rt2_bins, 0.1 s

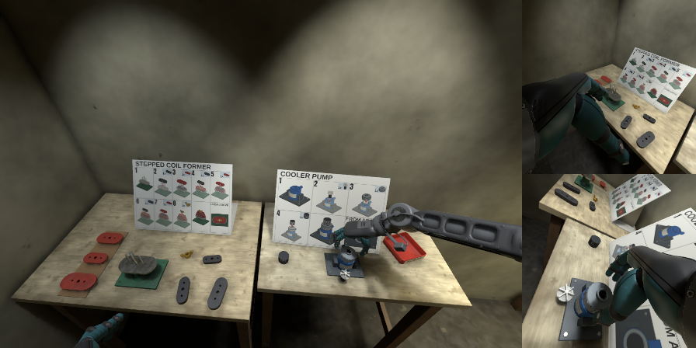R 402 -579 108, 0 1 -100, 89 45 1, 67, tips 15 5 125, 24 88 126, 6 87 125, -10 40 66. L 460 38 330, 26 -57 -78, -93 -36 -4, 96, tips 15 12 123, 21 -106 124, 4 -106 125, -13 -107 122. Base. Camera 228 -53 797, 62 -48 -62, -61 -79 0

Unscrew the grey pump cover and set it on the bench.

0 128 128 125 128 128 128 97 128 130 128 128 126 128 128 127 128 128 128 128 128 128 128 128 128 128 0 128 128 128 128 128 128 128 128 128 128 128 128 128 128 128
